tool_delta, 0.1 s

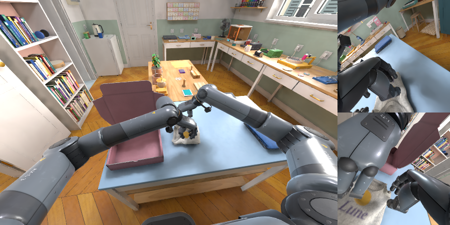R 87 491 466, -1 100 0, -99 0 13, 23, tips 17 27 124, 25 67 124, 6 67 124, -14 67 121. L 95 488 344, 1 100 -2, -99 1 -12, 24, tips 17 -27 123, 25 -67 125, 6 -67 125, -14 -67 121. Base. Head -9 43. Camera 580, 0 68 73, 100 0 0

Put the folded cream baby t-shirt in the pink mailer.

R501498504500500500508t500495500i500505500m500505500r500505500 L498499505500500500508t500505500i500495500m500495500r500495500 B500500500 E499500
